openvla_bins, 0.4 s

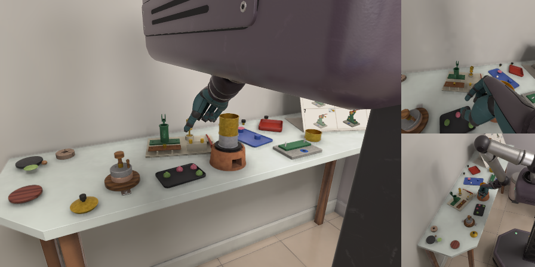R -30 -23 632, -52 77 38, 13 -37 92, 8, tips 15 29 124, 16 60 125, 7 43 74, -10 40 65, -21 39 59. Base. Camera 352, 0 -93 -36

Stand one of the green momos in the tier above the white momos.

108 177 137 127 116 118 26 128 128 129 128 132 129 128 127 129 128 128 129 128 128 129 128 128 128
